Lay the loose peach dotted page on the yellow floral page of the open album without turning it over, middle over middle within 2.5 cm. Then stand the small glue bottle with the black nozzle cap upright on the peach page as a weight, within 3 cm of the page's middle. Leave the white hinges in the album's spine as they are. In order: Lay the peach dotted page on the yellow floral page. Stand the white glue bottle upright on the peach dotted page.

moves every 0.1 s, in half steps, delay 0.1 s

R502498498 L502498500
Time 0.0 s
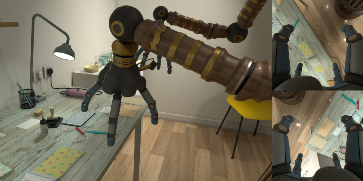C519 R520566547486598487413494550196t500390679i609500679m500609679r391500679e632516550 L487571405493595530599511489195t500610679i610500679m500390679r390500679e585529343

Li503500499r497500499
L502500498i513500495r487500495
Li523500489r477500489
Li529500483r471500483
Li522500484r477500484
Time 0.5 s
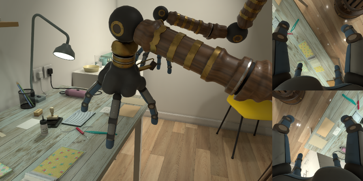C519 R520565547486598487413494550196t500390679i609500679m500609679r391500679e632516550 L487571405493595530599511489195t500610679i627500671m500390679r373500671e585529343

Li512500490r488500490
Li505500496r495500495
Li503500497r495500496
Li506500495m500501500r495500495
R514498500 L504492514t500494500m500506500
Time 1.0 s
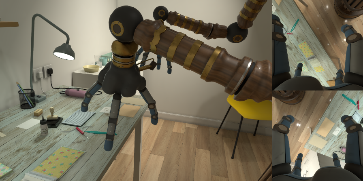C519 R520565547486598487413494550196t500390679i609500679m500609679r391500679e632516550 L487571405493595530599511489195t500610679i641500662m500390679r358500661e585529343

R535498503 L508482537500500502500t500488500m500512500
R554498506 L509474561501502504500t500488500m500512500
R566500506 L512466577501502506500t500491500m500511500
R572500505e558512479 L513462587503504506500t500494500m500511500
R574500505 L512462591503504506500t500495500m500511500
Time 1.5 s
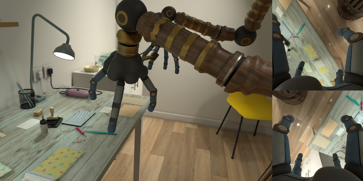C519 R532566548485598487413494550196t500390679i609500679m500609679r391500679e642520546 L488565420490595531598514488169t500595679i645500658m500406679r360500662e582529347

R572498505e562496499 L512464591503504508500t500495500m500511500e456492515
R572498505e569474530 L512462591503504508500t500493500m500511500e454490515
R574498505e577456551 L510460590503502508500t500492500m500511500e452488519
R574500505e578444559 L512462591503504508500t500492500m500511500e451486522
R570500506e573440558 L511464585505504509500t500492500m500512500e451484522
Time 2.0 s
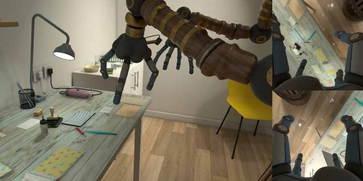C519 R552565550485598488414493550196t500390679i609500679m500609679r391500679e662516548 L491555446486594532597519485141t500584679i645500658m500423679r360500662e570527352

R563498505e563436555 L510466579505504509500t500492500m500512500
R555498504e554426563 L507466576503504508500t500492500m500505500
R547498503e542424562 L508464582503504508500t500492500m500505500
R535498501e528438548 L509462586505504507500t500492500m500504500
R518498499e512466526 L511462587505504507500t500489500
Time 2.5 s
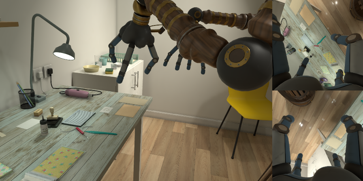C519 R567566551486598487413494550196t500390679i609500679m500609679r391500679e680498563 L493545470481592535595527482116t500571679i645500658m500436679r360500662e554521360

L511462587505504509500t500496499i500500499m500508499r495500496
L509462588505504509500m500501500r494500495
L512462589503504508500t500498500i502500498m500499500r495500496
L512460589503504508500t500496500r497500497e449460562
L509460586505504507500e453458562
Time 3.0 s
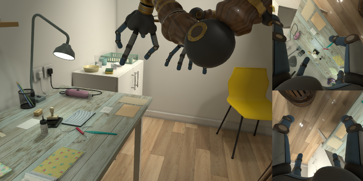C519 R568566551486598487413494550196t500390679i609500679m500609679r391500679e682493566 L496534496476590537592533480105t500564679i642500661m500439679r355500659e540513375

L508464580503502506500r498500498e463462560
L509468571503502506500r496500496e471466559
L506474556e479472546
L504480538503502504500r496500496
L502488516r496500496
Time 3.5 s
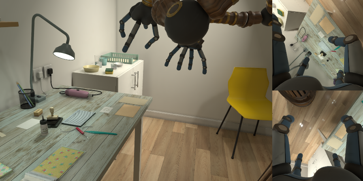C519 R568566552486598487413494550196t500390679i609500679m500609679r391500679e682493566 L498526517473588539590537478103t500562679i644500659m500439679r357500660e530503392

hold
L501500494502500500500r497500497
hold
hold
hold
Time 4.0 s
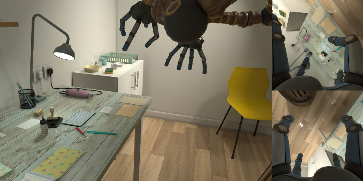C519 R568566551486598487413494550196t500390679i609500679m500609679r391500679e682493566 L498525518473587540590538478103t500562679i644500659m500439679r358500661e529502394

R502496498 L501498496r497500497
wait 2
Lr497500497
L501498496
Lr497500497
R502502498 L502500498r497500497
R502506498e496508501 L502506498r497500497e498504502
